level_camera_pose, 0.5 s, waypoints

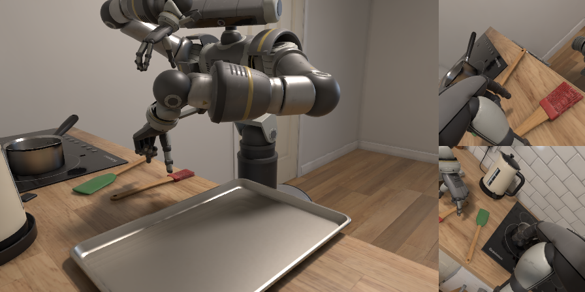R -171 53 963, 0 100 0, -72 0 -69, 81, tips 13 -10 103, 18 89 104, 3 90 105, -11 90 102, -24 88 86. L -146 254 710, 0 100 0, 67 0 -74, 53, tips 13 6 104, 13 -84 105, 5 -37 63, -8 -33 56, -18 -32 51. Camera 307, -1 29 96, 100 3 0
R457513491500600500428500431081t500500500i500500500m500500500r500500500l500500500 L464564427500600500567500426053t500500500i500500500m500500500r500500500l500500500

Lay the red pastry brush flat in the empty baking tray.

L464567428500600500567500426027t500483488i500516488
